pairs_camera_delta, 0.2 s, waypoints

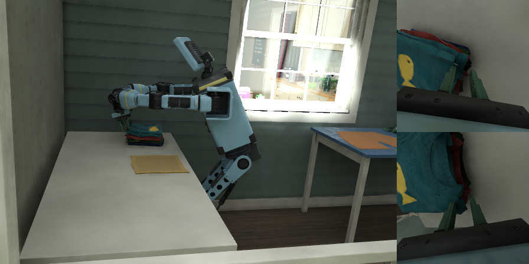R -475 -60 2484, 25 95 20, -96 27 -7, 30. L -459 -21 2340, 23 91 34, -96 26 -4, 30. Base. Camera 1514, 8 -96 -26

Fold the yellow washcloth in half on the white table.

R: position x=-12 y=-2 z=-2 rotation rx=-0.6 ry=-0.3 rz=+3.0 | L: position x=-12 y=-2 z=-3 rotation rx=-0.2 ry=-1.2 rz=+3.3
